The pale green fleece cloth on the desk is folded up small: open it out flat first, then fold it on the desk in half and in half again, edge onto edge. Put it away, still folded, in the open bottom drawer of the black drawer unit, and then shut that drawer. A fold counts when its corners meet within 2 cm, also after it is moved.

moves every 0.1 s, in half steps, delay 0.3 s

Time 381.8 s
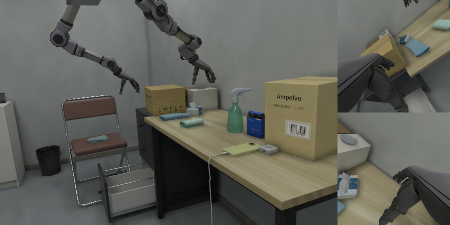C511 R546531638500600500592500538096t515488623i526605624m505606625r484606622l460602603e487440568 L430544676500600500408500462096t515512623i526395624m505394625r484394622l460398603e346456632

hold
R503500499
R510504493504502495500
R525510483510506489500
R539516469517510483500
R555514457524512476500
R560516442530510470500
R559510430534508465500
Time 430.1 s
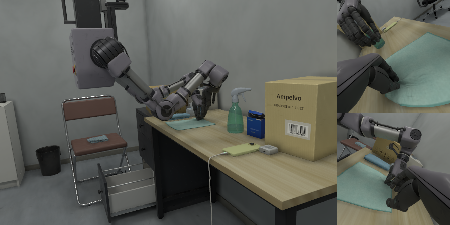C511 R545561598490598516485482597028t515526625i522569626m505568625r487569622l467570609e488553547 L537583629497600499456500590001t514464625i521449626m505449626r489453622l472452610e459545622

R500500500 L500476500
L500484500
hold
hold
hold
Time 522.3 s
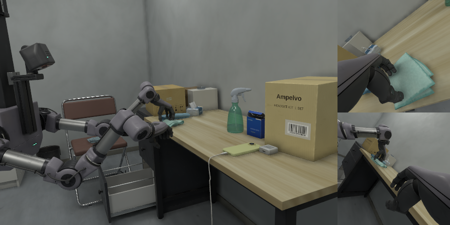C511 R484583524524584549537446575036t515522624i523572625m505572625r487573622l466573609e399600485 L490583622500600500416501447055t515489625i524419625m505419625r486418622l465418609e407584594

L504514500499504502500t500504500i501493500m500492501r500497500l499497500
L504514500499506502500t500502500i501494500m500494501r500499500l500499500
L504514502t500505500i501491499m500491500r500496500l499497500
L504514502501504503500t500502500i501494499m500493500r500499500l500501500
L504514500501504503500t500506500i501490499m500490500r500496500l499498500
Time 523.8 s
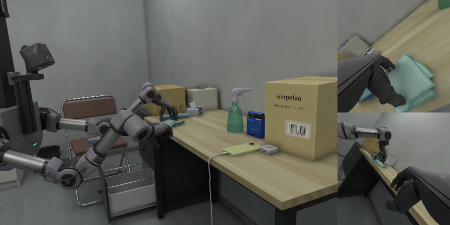C511 R484583524524584549537446575036t515522624i523572625m505572625r487573622l466573609e399600485 L493584623502600501412502453084t515500625i525401625m505400625r485407622l462408608e407583595

Lt501482501i499510502m500510501l500501500
hold
Lt501486500i500504500m500504500r500502500l500502501
Lt501490500r500503500l500502501
Lt501495500i500501499r500504500l501503501
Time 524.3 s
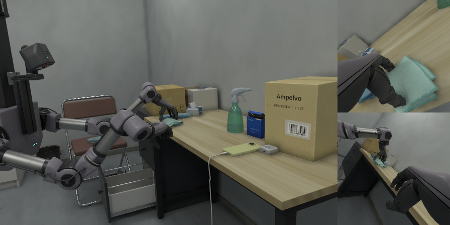C511 R484584524524584549537446575036t515522624i523572625m505572625r487573622l466573609e399600485 L493584623500600500411500454077t514498625i525407626m505404626r485407622l462408608e407582595

Lt501496500i500501500m500503500r500505500l501504501
Lt501497500l501504501
L500504500t501499500i500499500r500503500
L498494499t501500500i500499499
L499478497
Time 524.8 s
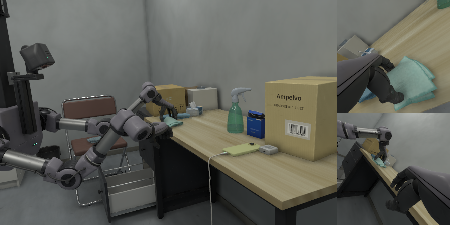C511 R484584524524584549537446575036t515522624i523572625m505572625r487573622l466573609e399600485 L493584623500600500411500454067t514491625i524411626m505408626r485411622l463412609e407582595

L504462495502502496500r500501500l500501500
L522454490503496495500t500495500i500502500m500502500r500502500
L551458482503486495500t500490499i500505500m500504499l500501500
L564464477504482497500i500506500r500502500l500501500
L553476481504486497500t500502500i500501500m500501500r500502500
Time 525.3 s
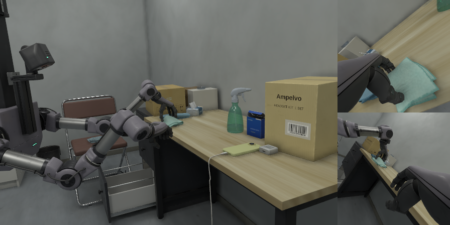C511 R484584524524584549537446575036t515522624i523572625m505572625r487573622l466573609e399600485 L493580622501600500411501454066t515491625i524411625m505410626r486414622l464414610e408579595

L540486485502488496500t500502500i500502500m500503500r500505500l501504500
L527494490502492496500t500499501i500505500m500507501r501508500l501507499
L511496494502496496500t500492500i499509500m500510500r501510500l502509499
Lt500489500i499511500m500511500r501511500l502509500
L503500499t500490500i499511500m500511500r501511500l502509500
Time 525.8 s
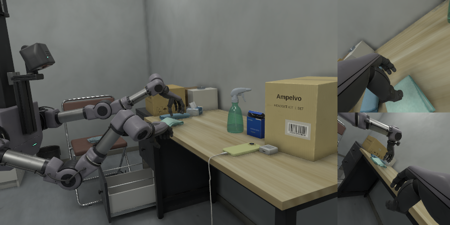C511 R484583524524584549537446575036t515522624i523572625m505572625r487573622l466573609e399600485 L506572618503600503417504444057t515486624i524415626m505413625r486417622l464417610e409553590

Lt500491500i499511500m500511500r501506500l501505500
Lt500497500i499506500m500507500r500505500l501505500
Lt500497500i499505500m500505500l501504500
Lt500498499m500501499
Lt500501500i500501500m500501500l500501500
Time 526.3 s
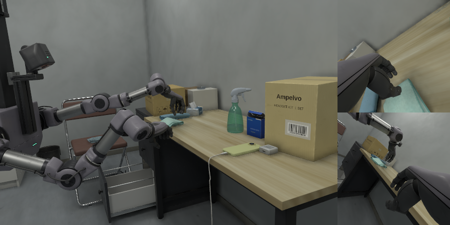C511 R484584524524584549537446575036t515522624i523572625m505572625r487573622l466573609e399600485 L507571617505600503418506443029t515474625i523430626m505429625r487433622l467431609e407546589

R500498500 L500498500t500499500i500502500l500501500
R500492500e500492500 L500492500t500494499i500504499m500502500e497484501
R500484500e500482500 L500484500t500499500i500501500m500501500e497476501
R500476500e500474500 L500476500m500502500e500472500
R500468500e500466500 L500470500m500501500e500468500
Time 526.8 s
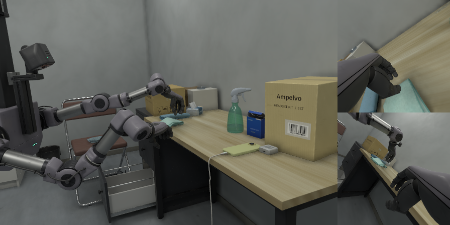C511 R484583524524584549537446575036t515522624i523572625m505572625r487573622l466573609e399600485 L507571617505600503418506443023t515472624i522435626m505434625r488435622l468434609e407546589

R500460500e500460500 L500462500e500458500
R500454500e501456498 L500456500e497450501
R500452500e503454499 L500450500e497448501
R500450500e503452499 L502450501e497448501
R500452500e501452498 L502452501e500450500
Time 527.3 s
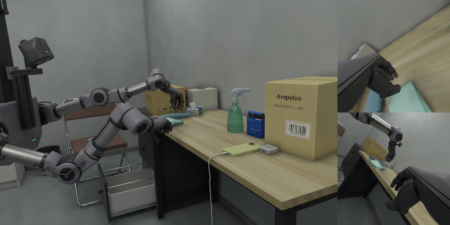C511 R484576524524584549537446576036t515522624i523572625m505572625r487573622l466573609e399593485 L507564617505600503418506443020t515471624i522436626m505436625r488435622l468435609e407537589

R502454501e500454500 L500454500e500454500
R500456500e500454500 L500456500e500456500
R500454500e501454498 L500454500e500454500
R500454500e501454498 L500452500e500452500
R500454500e500454500 L502454501e500454500
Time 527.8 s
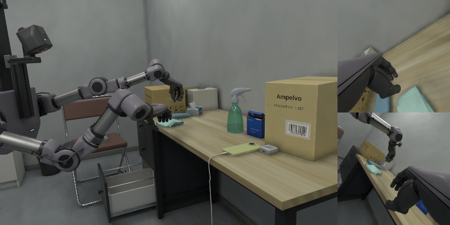C511 R484563524524584549537446575036t515522624i523572625m505572625r487573622l466573609e399580485 L507551617505600503418506443020t515471624i522436626m505436625r488435622l468435609e407524589

R500454500e500454500 L502454501e500454500
R500454500e500454500 L500454500e500454500
R500454500e501454498 L500452500e500454500
R500452500e501454498 L500452500e500454500
R500452500e501452498 L500452500e500452500
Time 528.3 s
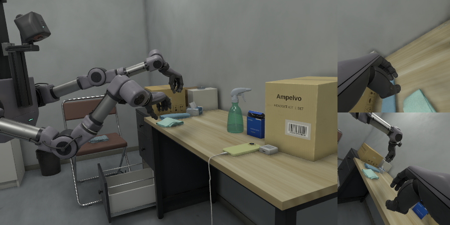C511 R484551524524584549537446575036t515522624i523572625m505572625r487573622l466573609e399568485 L507539618505600503418506443020t515471624i522436626m505436625r488435622l468435609e407512589

R500452500e501452498 L500452500e500452500
R500454500e500454500 L502454501e500454500
R500454500e500454500 L502454501e500454500
R500454500e500454500 L500456500e500454500
R500452500e501454498 L501454498e500452500
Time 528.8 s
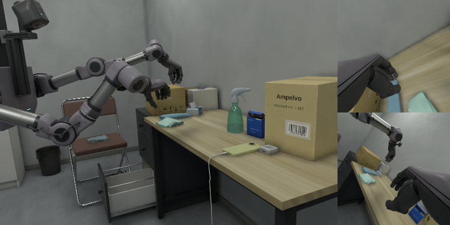C511 R484538524524584549537446575036t515522624i523572625m505572625r487573622l466573609e399555485 L507526618505600503418506443020t515471624i522436626m505436625r488435622l468435609e407499589

R500454500e500454500 L501454498e500454500
R500454500e500454500 L500452500e500454500
R500456500e500454500 L500454500e500456500
R500452500e501452498 L500452500e500452500
R500454500e500454500 L502454501e500454500
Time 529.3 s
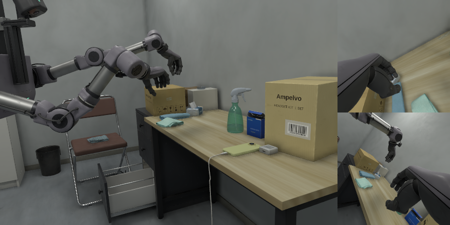C511 R484525524524584549537446575036t515522624i523572625m505572625r487573622l466573609e399543485 L507513617505600503418506443020t515471624i522436626m505436625r488435622l468435609e407486589

R500454500e500454500 L502454501e500454500
R500454500e500454500 L500454500e500454500
R500456500e500456500 L500458500e500458500
R500464500e498460499 L500462500e502466501
R500474500e498468499 L500472500e503476499
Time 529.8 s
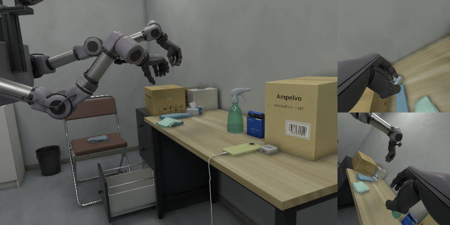C511 R484513524524584549537446575036t515522624i523572625m505572625r487573622l466573609e399530485 L507501617505600503418506443020t515471624i522436626m505436625r488435622l468435609e407474589

R500480500e498478499 L500480500e502482501
R500488500e500488500 L500490500e500490500
Le500496500
hold
hold
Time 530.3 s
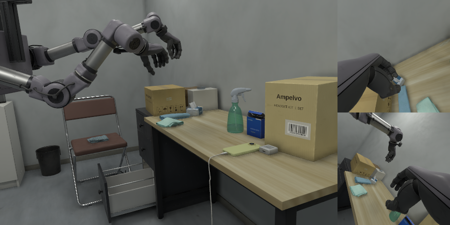C511 R484505524524584549537446575036t515522624i523572625m505572625r487573622l466573609e399521485 L507492617505600503418506443020t515471624i522436626m505436625r488435622l468435609e407466589

R495518487499504502500i500499500m500499500r500499500l500499500 L504524497495506502500t500501500i500499500m500499500r500499500l500499500e505536504
R491538472497508505500t500504500i500496500m500496500r500496500l501496500 L506550492488512501500t500504500i500495500m500496500r500496500l499495500e513568510
R484564455496514509500t500503500i500498500m500499500 L506582487484520501500t500506500i501494500m500494500r499494500l499494500
R477576445493518510500t500500501r500499500l500499500 L502594481480528500500
R469578444493520510500t500501500i500498500m500499500r500499500l500499500 L493596477481532498500
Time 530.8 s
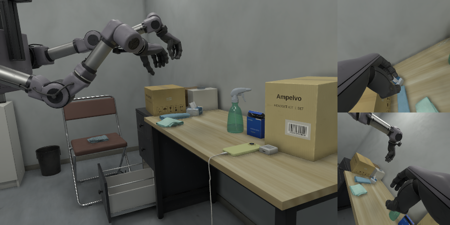C511 R484506522524584548539446575035t515522624i523572625m505572625r487572622l467573609e398522485 L508495617504600501417504445021t515471624i522436626m505435625r488435622l468434609e408468589

R466576445493520510500t500504500i500497500 L485592475483534494500
R464572446493518510500t500502500i500498500m500499500 L475586473486536493500
R462566449491516509500t500502500i500498500 L469574472488536492500
R462560454491516509500t500499500i500501500m500499500 L461566471491536491500
R460556457492516507500 L453560467493536490500
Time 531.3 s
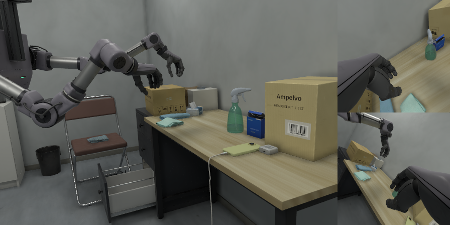C511 R477526508524589540555454570028t515526624i522568625m505569625r487569622l467569609e389537480 L506519611504599484405499469032t515477624i523430626m505430625r487429622l467429609e408498594

R457552460492514507500i500501500 L445552468495536491500
R456548462494514508500 L441546466495536491500
R459542465494514508500 L439540465498536490500
R460538468493512506500 L435538463498536490500
R457536469493512506500 L429534463499536488500
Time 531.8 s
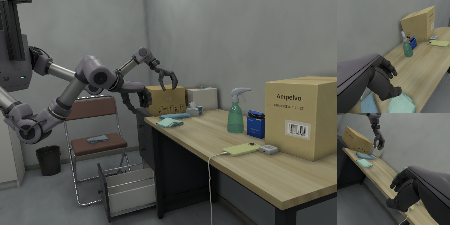C511 R466541495522593530568463564028t515525624i522568625m505568625r487569622l467569609e377550475 L494535602506597477400506502032t515477624i523430626m505430625r487429622l467429609e399525598

R456534471493512506500 L427528464501536489500
R458530472493510506500 L425524463501536489500
R459526474493510506500 L423522462501536489500
R459524474494510504500 L418520462501536489500
R458524476496510505500 L412518461501536489500
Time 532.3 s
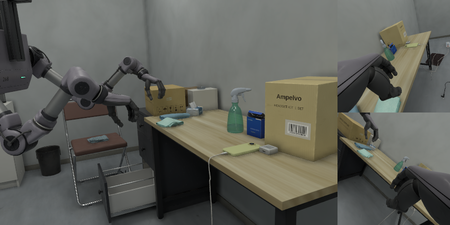C511 R454551486520595522577471557028t515525624i522568625m505568625r487569622l467569609e364559471 L476544592508597475407517534032t515477624i523430626m505430625r487429622l467429609e384543602

R457522478496508505500 L412514461501536489500
R458520481494508504500 L410512460501536489500
R460518481494508504500 L409510462502536490500
R460516481494510504500 L407508463503536488500
R458514481496508505500 L403506461501536487500
